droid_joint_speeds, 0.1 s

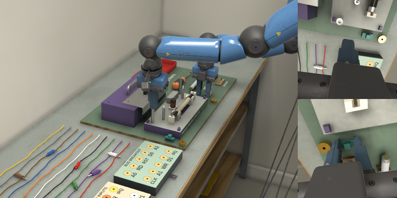R joints 6 -5 99 0 -94 -67, 404 -249 41, 0 0 -100, 87 -49 0, 26. L joints -15 44 45 10 -91 -104, 635 27 143, -9 -15 -98, -87 49 0, 0. Torso joints 819. Base. Camera 788 1435 873, -9 -89 -45, -100 8 2

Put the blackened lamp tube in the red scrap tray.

[-0.01, 0.01, 0.31, 0.00, -0.31, 0.01, 0.73, 0.00, 0.00, 0.00, 0.00, 0.00, 0.00, 1.00, 0.000, 0.000, 0.000, 0.00]
